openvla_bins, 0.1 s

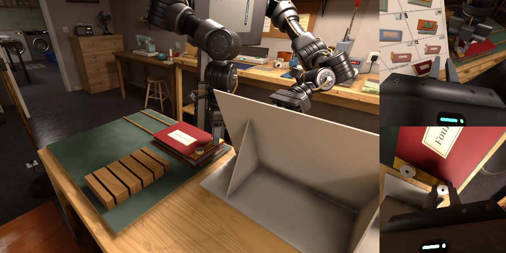R 84 40 665, -1 87 49, 0 -49 87, 25. L 225 -18 609, -80 59 -8, -32 -32 89, 15. Base. Camera 413, 0 -88 -48

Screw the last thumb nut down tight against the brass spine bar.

128 128 128 128 165 149 36 128 128 128 128 128 128 34 128 128 128
